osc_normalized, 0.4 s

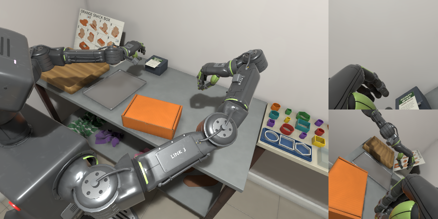R 580 -257 1098, 1 25 -97, 2 97 25, 0, tips 15 41 123, 21 51 125, 4 49 125, -13 51 122, -27 53 109. L 711 138 1055, 62 1 -78, -78 -1 -62, 22, tips 16 -32 122, 21 -66 124, 4 -72 125, -12 -71 121, -28 -72 109. Base. Camera -41 -400 1564, 64 32 -70, 49 -87 6

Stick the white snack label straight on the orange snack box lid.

[0.002, 0.003, 0.000, 0.000, 0.000, 0.000, 1.00, 0.000, 0.000, 0.000, 0.000, 0.000, 0.000, 0.000, 0.000, 0.000, 0.000, 0.000, 0.000, 0.000, 0.000, 0.000, 0.299, 0.178, 0.077, -0.005, -0.183, -0.013, 0.65, 0.006, -0.068, -0.014, 0.000, 0.037, -0.007, 0.000, 0.015, -0.001, 0.000, 0.010, 0.000, 0.000, 0.006, 0.000, 0.000, 0.000, 0.000]
